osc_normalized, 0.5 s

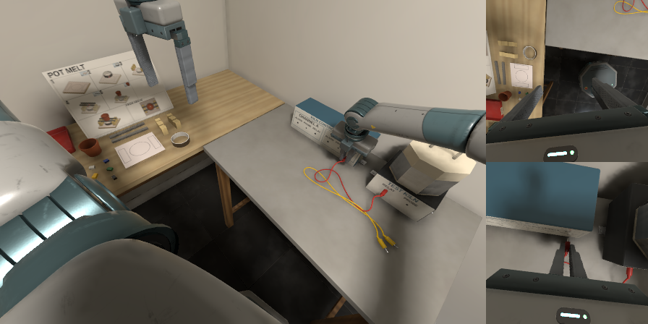R 765 10 914, 33 -9 -94, -27 -96 0, 12. L 381 436 1244, 0 0 -100, 0 -100 0, 128. Camera 119 47 1482, 54 37 -76, 57 -82 0

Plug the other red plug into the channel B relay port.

[0.075, -0.021, -0.003, 0.000, 0.000, 0.000, 1.00, 0.000, 0.000, 0.000, 0.000, 0.000, 0.000, -1.00]
